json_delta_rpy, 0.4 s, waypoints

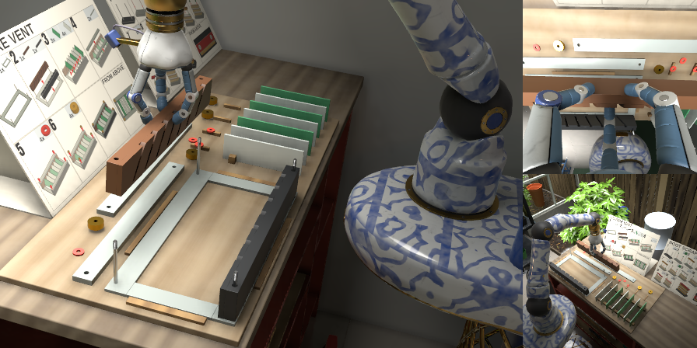R 555 99 179, -2 1 -100, -49 -87 1, 42, tips 0 -33 146, 27 17 147, -19 10 149. Camera 147 1092 707, 19 -84 -51, -96 -28 9

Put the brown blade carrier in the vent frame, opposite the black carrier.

{"arm": {"position": {"x": -31.7, "y": 79.4, "z": 4.1}, "rotation": {"roll": 0.6, "pitch": 0.9, "yaw": 0.0}, "grip": 0.19, "thumb": {"thumb_x": 0.0, "thumb_y": 2.6, "thumb_z": -0.8}, "index": {"index_x": -6.0, "index_y": 1.8, "index_z": -1.3}, "middle": {"middle_x": 11.4, "middle_y": -6.6, "middle_z": -5.4}}}
